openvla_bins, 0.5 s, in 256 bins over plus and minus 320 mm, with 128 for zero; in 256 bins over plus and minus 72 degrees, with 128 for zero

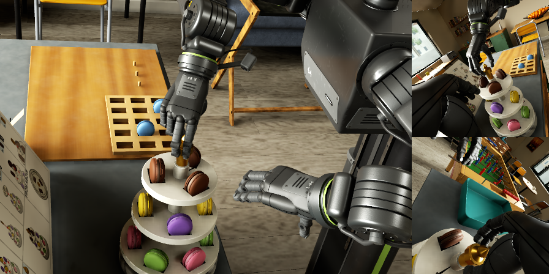R -33 11 912, -15 80 58, -26 54 -80, 35, tips 12 16 104, 20 62 105, 5 64 105, -9 34 51, -18 34 46. L 100 100 772, -17 55 82, 74 62 -26, 81, tips 13 10 103, 18 -89 104, 3 -90 105, -11 -90 102, -24 -88 86. Base. Camera 804, 14 -81 -57

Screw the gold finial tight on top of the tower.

128 128 128 140 58 78 110 128 128 128 128 128 128 128 127 128 128 127 129 128 128 129 128 128 128 128 128 128 255 128 128 128 128 128 128 128 128 128 128 128 128 128 128 128 128 128 128
